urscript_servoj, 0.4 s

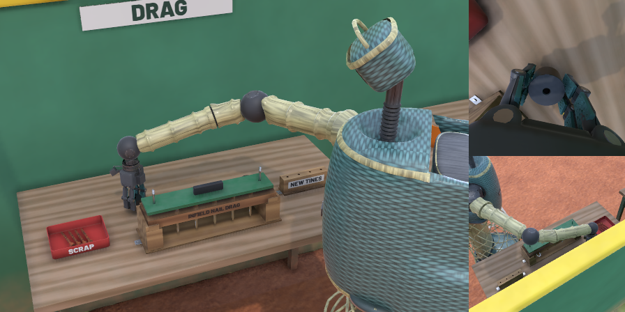R joints 84 32 78 62 -87 -74 -140, 944 -257 808, -1 1 -100, -17 -99 -1, 52. Torso joints 675. Camera 27 1431 2116, 25 -82 -51, -96 -29 0
servoj([1.4698, 0.5513, 1.3576, 1.0833, -1.5100, -1.2954, -2.4375])
rq_move(137)
set_torso([0.675])

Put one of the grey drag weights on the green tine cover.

servoj([1.4789, 0.5543, 1.3575, 1.0901, -1.5064, -1.3014, -2.4341])
rq_move(160)
